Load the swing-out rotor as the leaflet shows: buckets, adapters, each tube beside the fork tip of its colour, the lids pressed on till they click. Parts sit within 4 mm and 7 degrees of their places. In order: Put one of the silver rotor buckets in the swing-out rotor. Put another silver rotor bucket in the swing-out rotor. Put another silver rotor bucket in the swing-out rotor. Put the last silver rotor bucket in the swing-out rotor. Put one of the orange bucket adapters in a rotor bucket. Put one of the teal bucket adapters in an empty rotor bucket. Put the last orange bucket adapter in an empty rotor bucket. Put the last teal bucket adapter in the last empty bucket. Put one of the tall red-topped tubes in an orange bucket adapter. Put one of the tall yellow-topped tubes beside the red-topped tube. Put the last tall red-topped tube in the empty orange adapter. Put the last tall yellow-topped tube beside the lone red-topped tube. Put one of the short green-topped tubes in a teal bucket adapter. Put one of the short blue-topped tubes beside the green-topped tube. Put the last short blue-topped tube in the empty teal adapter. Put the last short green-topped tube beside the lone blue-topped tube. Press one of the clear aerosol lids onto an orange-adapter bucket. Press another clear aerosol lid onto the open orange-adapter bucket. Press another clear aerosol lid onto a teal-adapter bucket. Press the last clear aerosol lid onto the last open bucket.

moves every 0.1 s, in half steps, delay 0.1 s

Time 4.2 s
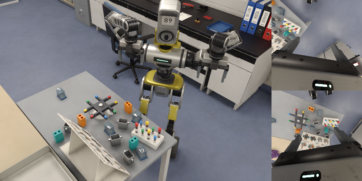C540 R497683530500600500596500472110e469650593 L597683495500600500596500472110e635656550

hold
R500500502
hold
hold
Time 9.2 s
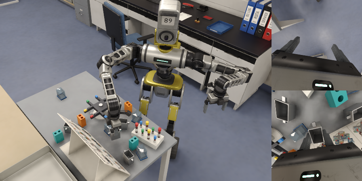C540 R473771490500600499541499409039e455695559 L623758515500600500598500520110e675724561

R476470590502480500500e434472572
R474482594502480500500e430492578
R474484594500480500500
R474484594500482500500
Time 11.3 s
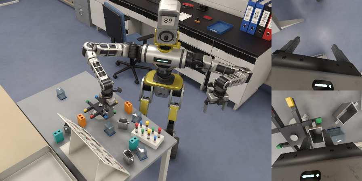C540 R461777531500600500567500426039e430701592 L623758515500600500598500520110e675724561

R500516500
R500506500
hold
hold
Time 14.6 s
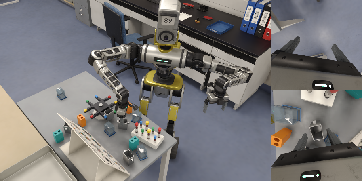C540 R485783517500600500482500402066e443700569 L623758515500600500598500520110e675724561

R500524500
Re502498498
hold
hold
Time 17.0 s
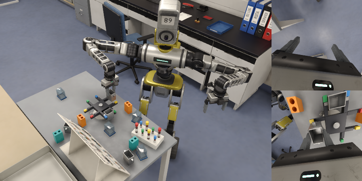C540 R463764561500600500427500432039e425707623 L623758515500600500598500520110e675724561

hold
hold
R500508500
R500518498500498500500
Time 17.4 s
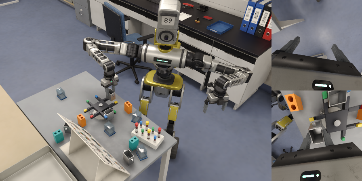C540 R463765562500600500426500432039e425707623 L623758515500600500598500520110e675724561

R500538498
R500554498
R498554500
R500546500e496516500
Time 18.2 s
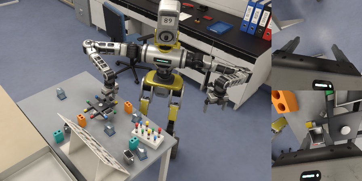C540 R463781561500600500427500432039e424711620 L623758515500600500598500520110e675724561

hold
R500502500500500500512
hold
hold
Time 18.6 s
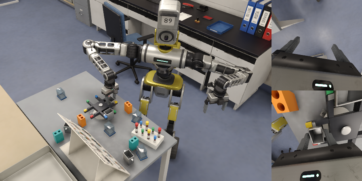C540 R463781561500600500427500432051e424711620 L623758515500600500598500520110e675724561

hold
R500484500
R500456500
R506440482496502498500
R516442450490502492500
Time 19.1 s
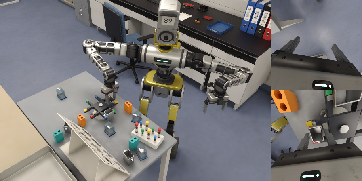C540 R463777561500600500427500432051e424710621 L623758515500600500598500520110e675724561

R526462420488502488515
R532488400488502488500
R534504390486504488500
R534508386486504488500
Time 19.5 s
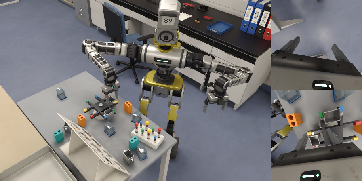C540 R469769543508599491426500433066e426704605 L623758515500600500598500520110e675724561

R534508388486504488500
R534508388484502488500
R534508388484502488500e526500426
R534508388484504488500e530502428
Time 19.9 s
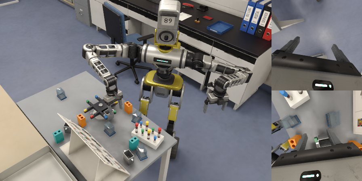C540 R476771519517597481424500435066e431704587 L623758515500600500598500520110e675724561

R534508386484504488500e536510426
R532510386484504488500e538520430
R532508388484504488500e542524432
R532508388484502490500e546528436
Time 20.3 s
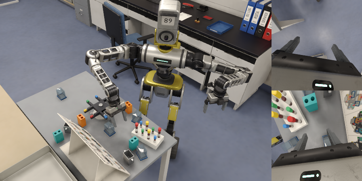C540 R483772497524593472422501437066e437706575 L623758515500600500598500520110e675724561

R532508388484502490500e554530434
R532508388484504488500
R532508388484504490500
R530508390484504490500
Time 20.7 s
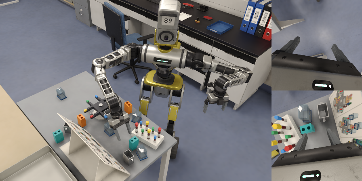C540 R491773470532586460421501439066e453714558 L623758515500600500598500520110e675724561

R526514408486504492500
R516522438488502494500
R508522466492502496500
R500512486
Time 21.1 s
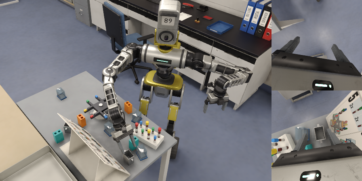C540 R496777453536580453420501440066e466722550 L623758515500600500598500520110e675724561

hold
hold
hold
hold
R498524498
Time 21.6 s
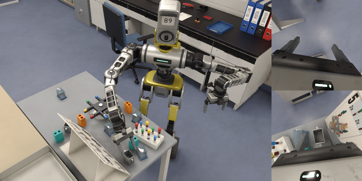C540 R496777452536580452420500441066e467722550 L623758515500600500598500520110e675724561

R496546496
R498550498
R500536498
R500520500
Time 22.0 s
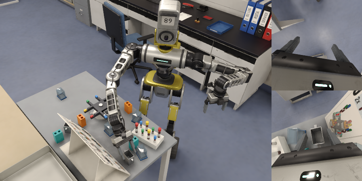C540 R496785452536580452420500441066e469727549 L623758515500600500598500520110e675724561

hold
hold
R500500500500500500468
hold
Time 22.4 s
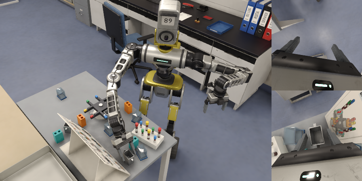C540 R496787452536580452420500441066e470728549 L623758515500600500598500520110e675724561

hold
hold
R500496500
R498474502500498500493
R492446508500498500504
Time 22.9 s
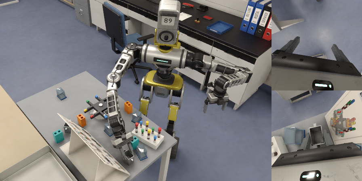C540 R496787452536580452420500440040e469727549 L623758515500600500598500520110e675724561

R476432530
R458436554500498500500
R444454570500496500500
R440470578
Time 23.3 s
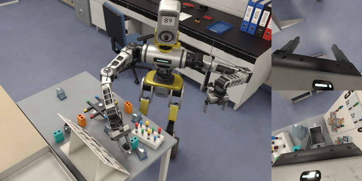C540 R491775458536580452420499440040e457720555 L623758515500600500598500520110e675724561

R436482582500496500500
R434482582e428480580
R436484582500496498500
R436482582
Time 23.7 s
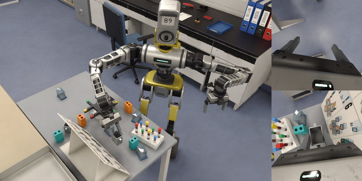C540 R476769477537579452422499438040e437715575 L623758515500600500598500520110e675724561

R436484582502496500500
R436482582
R436482582500496500500
R434484582
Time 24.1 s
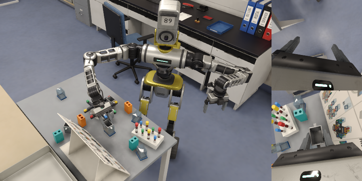C540 R462765495538580453423499436040e428714594 L623758515500600500598500520110e675724561

R434484582500496500500
R434484582
R434484582502496500500
R436486582502496498500
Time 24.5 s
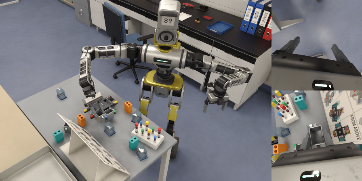C540 R447762513539580454424499434040e424714612 L623758515500600500598500520110e675724561

R438492578500496498500
R442502572
R458514550500498500500
R476526528
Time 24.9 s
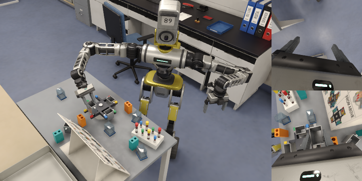C540 R435761529541579455426500433040e425715625 L623758515500600500598500520110e675724561

R490522512
hold
hold
hold
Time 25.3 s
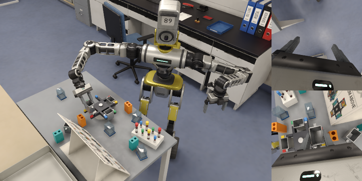C540 R433765531541579455426500432040e425715626 L623758515500600500598500520110e675724561

R500506500
R500518500500498500500
R500538500
R500554500
R500554500
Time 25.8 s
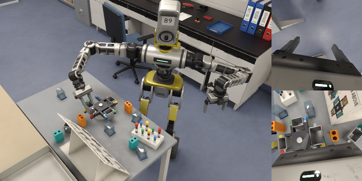C540 R433770531541579456427500432040e425716625 L623758515500600500598500520110e675724561

R500546500
R500538500
R500530502
R500516502
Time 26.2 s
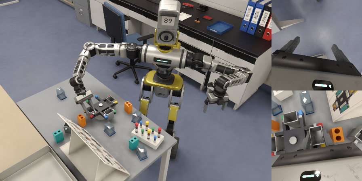C540 R433780531541579456427500432040e424717623 L623758515500600500598500520110e675724561

R500504500
hold
hold
R500504500500500500511
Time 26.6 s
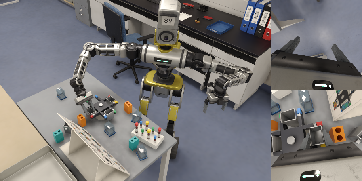C540 R433781531541579455427500432040e424718623 L623758515500600500598500520110e675724561

hold
hold
hold
R500484500
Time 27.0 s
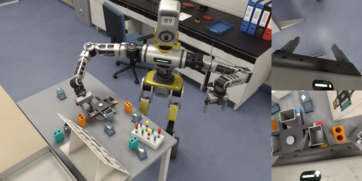C540 R433782531541579455427500432051e424718623 L623758515500600500598500520110e675724561

R500460500
R496442498502506502500
R490440494504516504500
R480456486506526506515
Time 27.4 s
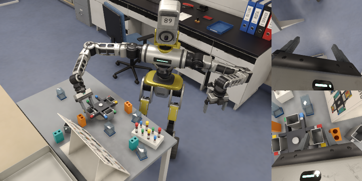C540 R432771531538581454423500436051e425716626 L623758515500600500598500520110e675724561

R466480476508530506500e496492486
R456500470510532504500e494492472
R452512468510534506500e496496466
R452518468510534506500e496500464
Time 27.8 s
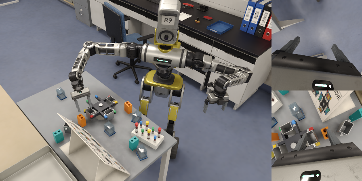C540 R424769526525585453412500453066e424715623 L623758515500600500598500520110e675723561

R452518468510534504500e496500462
R452516470510534504500e498498458
R454516470510534504500e500498456
R454516470510534502500e502498452
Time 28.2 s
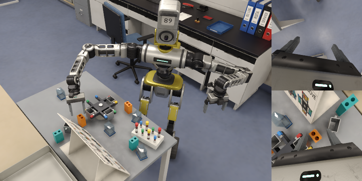C540 R414773519511589455403500477066e424715614 L623758515500600500598500519110e675724561

R454516472512534502500
R454516472512534502500
R456516472510532502500
R464514478508526500500
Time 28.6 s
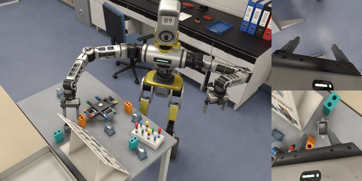C540 R403777512498593463400500505066e426715600 L623758515500600500598500520110e675724561

R474510484506520500500
R482506490504514500500
hold
hold
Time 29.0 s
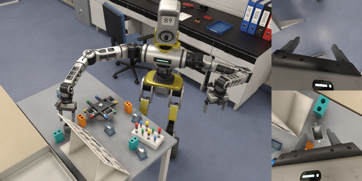C540 R399778509495594466401500516066e427715594 L623758515500600500598500520110e675724561

hold
R500500500
R500504500
R500522498
R500540498
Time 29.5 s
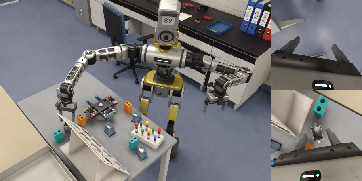C540 R399779509495594466401500516066e427715594 L623758515500600500598500520110e675724561

R500542498
R500534500
R500518500
hold
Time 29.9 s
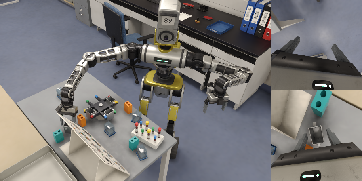C540 R399787509495594466401500516066e428719593 L623758515500600500598500520110e675724561

hold
R500500500500500500469
hold
hold
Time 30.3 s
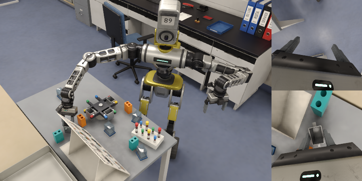C540 R399787509495594466401500516039e428719593 L623758515500600500598500520110e675724561

hold
R500496500
R500472502500504500493
R502442504500508500504
R508418512500516500500
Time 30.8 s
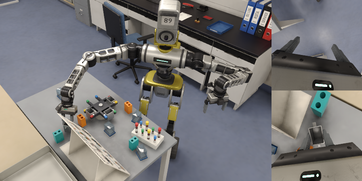C540 R399781509494594466402500518039e427716594 L623758515500600500598500520110e675724561

R514408524500524500500
R528420548500526500500
R542442568500526500500
R550468580500526500500
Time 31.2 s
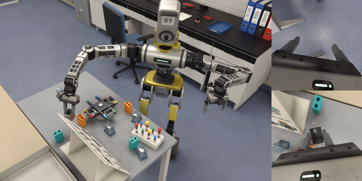C540 R403766517488594467406499534039e425711603 L623758515500600500598500520110e675724561

R554486586500526498500
R556496590502526498500
R558496590502526498500
R558496590500526500500
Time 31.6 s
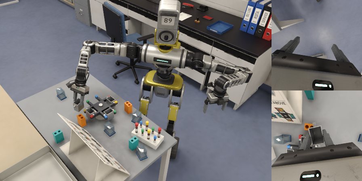C540 R415763536482594470414500552039e424712622 L623758515500600500598500520110e675724561

R556496590500526500500
R554500588502526498500
R552504580502524498500e520520560
R540512562502520498500e518520544
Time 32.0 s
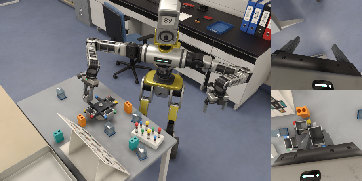C540 R428762556476594474427500569039e428716641 L623758515500600500598500519110e675724561

R526516542502514498500
R514512520
hold
hold
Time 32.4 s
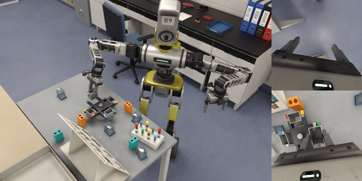C540 R432764562475594477432500573039e430718645 L623758515500600500598500520110e675724561

hold
R500508500
R500518500
R500538500
R500552500
